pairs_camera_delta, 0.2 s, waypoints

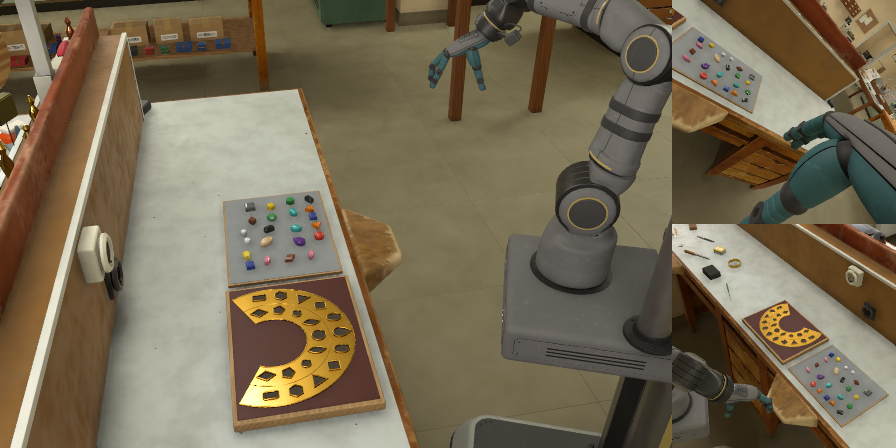R 247 -284 1360, 3 82 57, -97 -11 20, 81, tips 13 -10 103, 18 89 104, 3 90 105. Base. Camera 808, -3 -82 -57

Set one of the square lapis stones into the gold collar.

position x=+1 y=+1 z=-2 rotation rx=+0.1 ry=-0.1 rz=+0.1 | base forward=+11 left=-6 turn_left=+0.0
